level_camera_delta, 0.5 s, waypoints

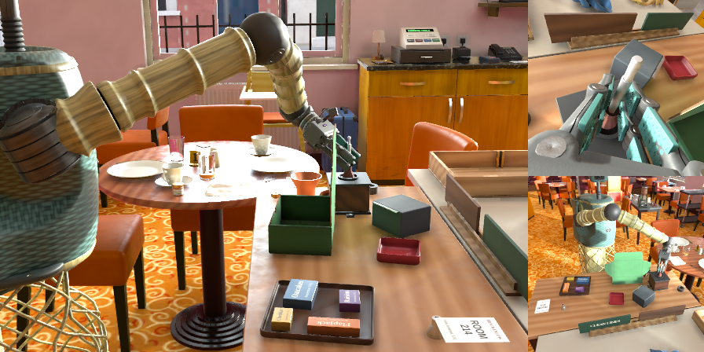R 233 461 1684, 65 56 -51, -62 1 -79, 17. Base. Camera 1408, -1 29 96, 100 2 0

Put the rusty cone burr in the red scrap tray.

R502351490499496499490 B500500500
